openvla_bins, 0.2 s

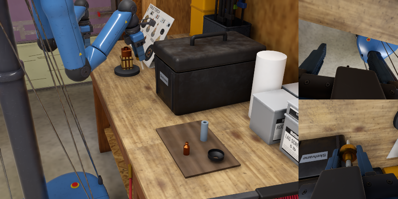R -42 -194 1491, 20 76 62, -45 -49 75, 37. L -351 -297 1875, 2 88 48, 37 44 -82, 94. Base. Camera 728, -1 -88 -47

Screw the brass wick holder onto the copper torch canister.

116 110 159 127 110 120 1 128 128 128 128 128 128 255 128 128 128
